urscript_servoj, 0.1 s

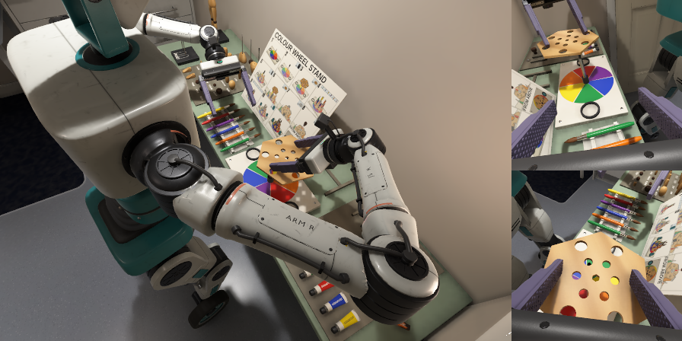R joints 92 69 -107 110 -50 57 -77, 379 -168 173, -11 70 -71, 99 16 0, 105. L joints 60 57 -78 97 136 -64 91, 384 97 165, -25 -85 -47, -96 29 0, 128. Torso joints 373. Base. Camera -13 -482 787, 38 44 -82, 77 -63 2
servoj([1.5992, 1.2123, -1.8700, 1.9274, -0.8698, 0.9903, -1.3439]) # right
rq_move(47) # right
servoj([1.0471, 0.9954, -1.3535, 1.7010, 2.3777, -1.1172, 1.5915]) # left
rq_move(0) # left
set_torso([0.373])
set_base([0.000, 0.000, 0.0000])

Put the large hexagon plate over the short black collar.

servoj([1.5544, 1.1100, -1.8587, 1.9115, -0.8651, 1.0057, -1.4084]) # right
rq_move(66) # right
set_base([0.000, 0.000, 0.0002])
